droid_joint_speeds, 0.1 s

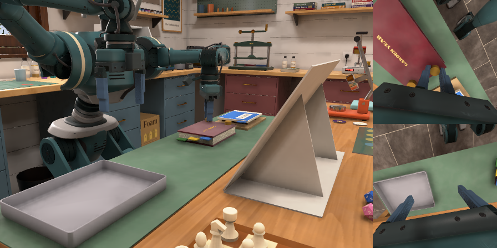R joints -22 126 26 108 122 -80 30, 402 -338 169, 0 0 -100, 0 100 0, 110. L joints 93 36 -92 113 92 -89 116, 402 110 51, 0 1 -100, -64 77 0, 23. Torso joints 255. Base. Camera 890 -879 291, -49 84 -23, 86 51 1

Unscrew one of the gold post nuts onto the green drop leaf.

[0.03, 0.02, 0.02, -0.04, 0.04, -0.05, -0.02, 0.00, 0.10, 0.02, -0.04, -0.01, 0.10, 0.05, 2.17, 0.83, -0.022, 0.000, 0.000, 0.00]
